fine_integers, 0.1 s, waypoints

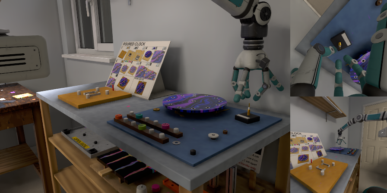R 765 -178 90, 0 0 -100, 11 99 0, 26, tips 0 -21 146, 113 -37 129, 12 17 146, -12 17 147, -112 -36 130. Base. Camera 28 -586 295, 58 77 -24, 79 -61 -4
76534,-17848,9013,1675,31364,20,2557,0,-2087,14648,11295,-3684,12904,1220,1674,14646,-1233,1672,14656,-11165,-3594,13043,0,0,0

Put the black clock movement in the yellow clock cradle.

75931,-18131,7906,1465,31400,-51,2553,0,-2099,14651,11319,-3616,12936,1234,1667,14611,-1263,1689,14618,-11344,-3646,12918,-2,33,2
